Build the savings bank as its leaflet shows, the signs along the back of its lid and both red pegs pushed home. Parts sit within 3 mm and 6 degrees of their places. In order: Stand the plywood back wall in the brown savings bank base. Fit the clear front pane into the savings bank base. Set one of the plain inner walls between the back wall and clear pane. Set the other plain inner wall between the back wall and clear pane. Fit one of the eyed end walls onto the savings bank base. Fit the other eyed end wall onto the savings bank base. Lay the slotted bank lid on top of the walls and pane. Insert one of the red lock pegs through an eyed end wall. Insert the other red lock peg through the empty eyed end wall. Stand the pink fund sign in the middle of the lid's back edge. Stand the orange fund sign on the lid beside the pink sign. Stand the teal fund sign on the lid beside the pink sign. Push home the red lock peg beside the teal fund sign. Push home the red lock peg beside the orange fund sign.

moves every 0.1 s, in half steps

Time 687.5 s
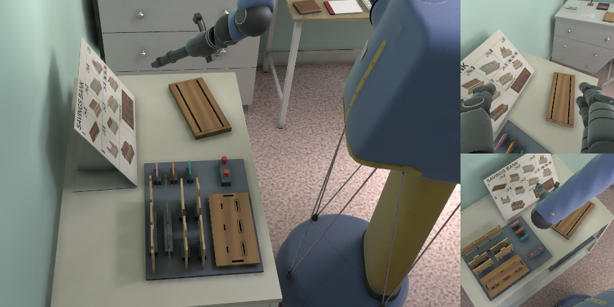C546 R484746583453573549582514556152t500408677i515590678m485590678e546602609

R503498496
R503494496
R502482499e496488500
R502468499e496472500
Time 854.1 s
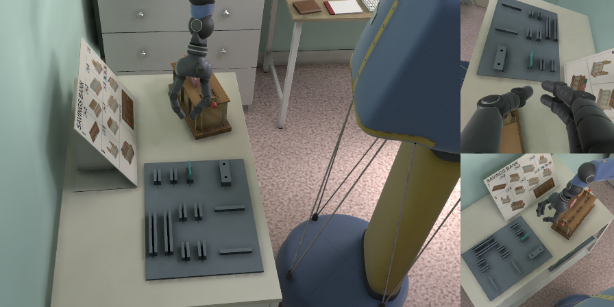C546 R487787563487584447403479490014t500481677i515517678m485517678e534701710

R515548400511504491500e430524400
R513550401514504492500
R512546408514504492500
R511538418513504490500
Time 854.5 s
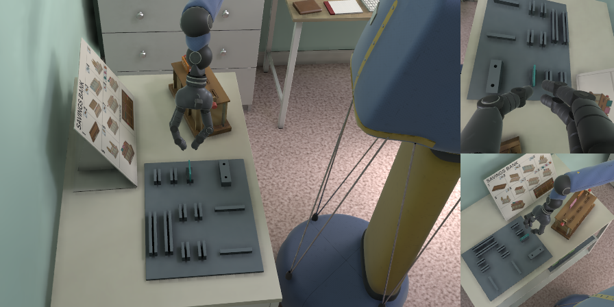C546 R489798543492589455401487492014t500481677i515517678m485517678e519706686

R509526442509502492500
R505516465505502497500e480500456
R503508485504500500500e490500478
R504502491e495502487
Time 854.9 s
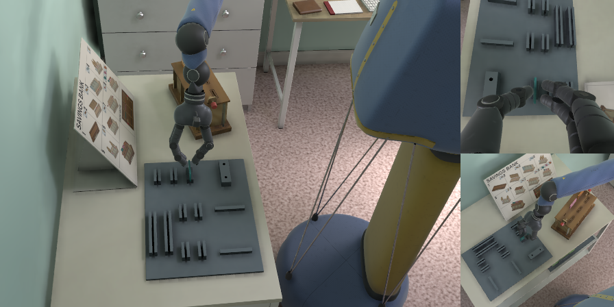C546 R490803534495591460401491492014t500481677i515517678m485517678e513708674

R503500494e499502498
hold
hold
hold
hold
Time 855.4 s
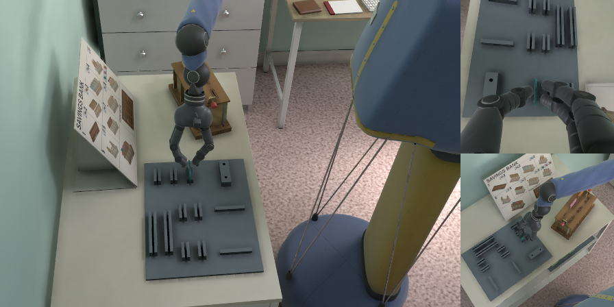C546 R490803534495592460401491492014t500481677i515517678m485517678e513708673

R501510497
R501524497
R501532497
R502528499
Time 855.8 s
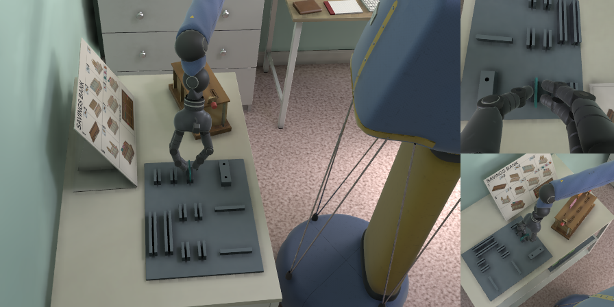C546 R490808533495592460401491492014t500481677i515517678m485517678e513711672

R502522499
R502516499
R502508499
hold
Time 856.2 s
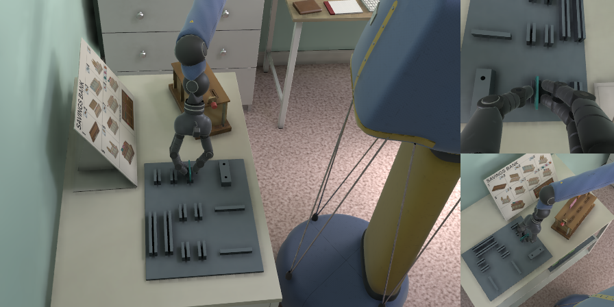C546 R490812534495592460401491492014t500481677i515517678m485517678e514713672

R501498497
Rt500505500i500496500m500495500
Rt500506500i500495500
Rt500506500m500494500
Rt500506500i500495500m500494500
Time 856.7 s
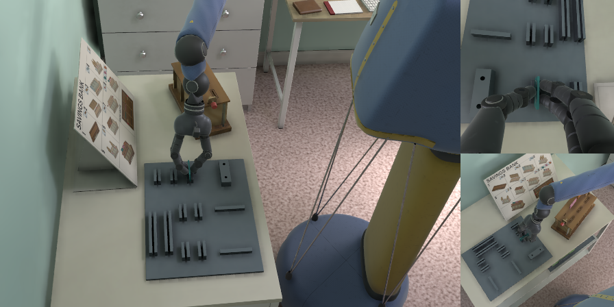C546 R490812534495592460401491492003t500487677i515513678m485512678e514713672

Rt500506500i500495500m500494500
Rt500501500i500495500m500498500
Rt500507497i500496498m500495498
Rt500518490i500487494m500486493
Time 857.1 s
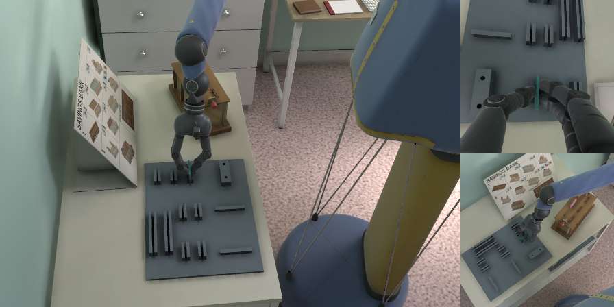C546 R490811534495592460401491492000t500488677i515511678m485510679e514713672

Rt500529483i500480489m500478488
Rt500531481i500478488m500476487
Rt500530482i500477488
Ri500478489
hold
Rm500476488
hold
R502496499
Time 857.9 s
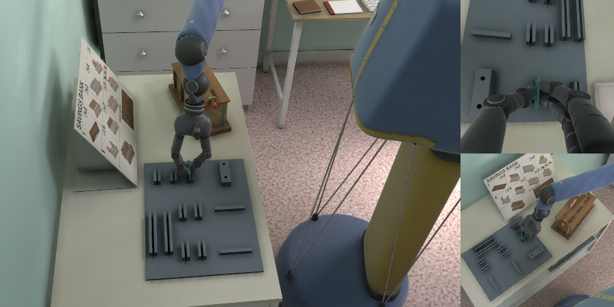C546 R490812534495592460401491492000t500490676i515510677m485509678e514713672

R502482499e498488505
R502468499e497478506
R503464501e498480508
R505470504498500501500e502488512
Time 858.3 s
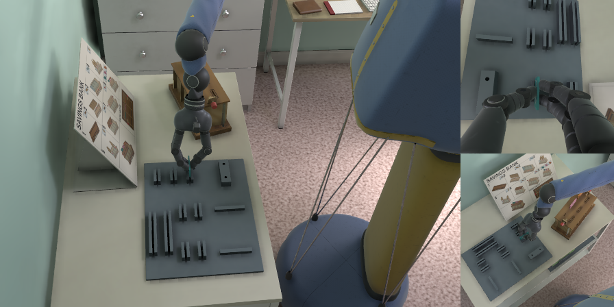C546 R490806534495592460401491492000t500490676i515510677m485509678e513710673

R503470517497498506500e510486531
R502464531495494512500
R505454550493492516500
R507446565492490518500
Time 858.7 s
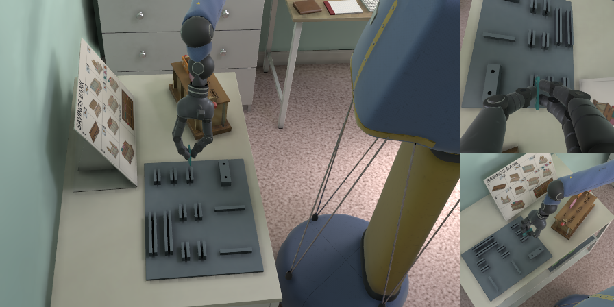C546 R490799541489589457402483489000t500490676i515510677m485509678e518706684

R506440577493490520500e554472605
R506438579493490520500e563470607
R505440582493490520500e572474608
R507446586494490517500e580478606
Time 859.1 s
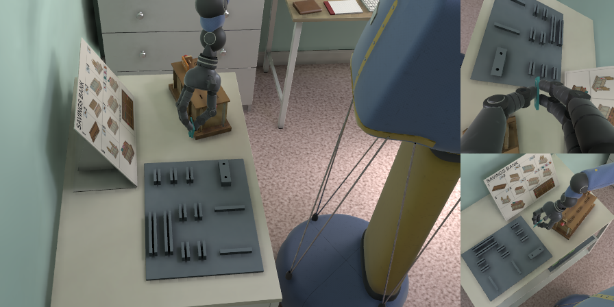C546 R491786558479584451407467483000t500490676i515510677m485509678e531700706

R511452588494488515500e586480601
R513460592496488514500e592478598
R516472594500488512500
R521484594501488511500
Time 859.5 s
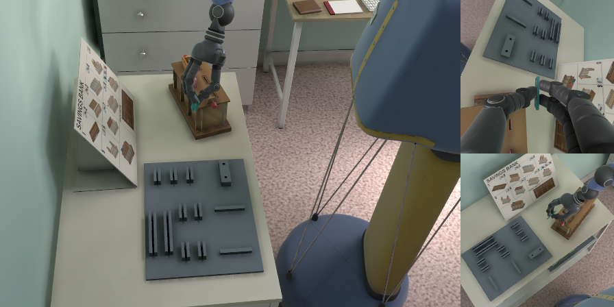C546 R494777579474581447413457476000t500490676i515510677m485509678e549695726

R525498585502488508500
R525510573503490505500
R520516548
R513516527502498499500e530500517
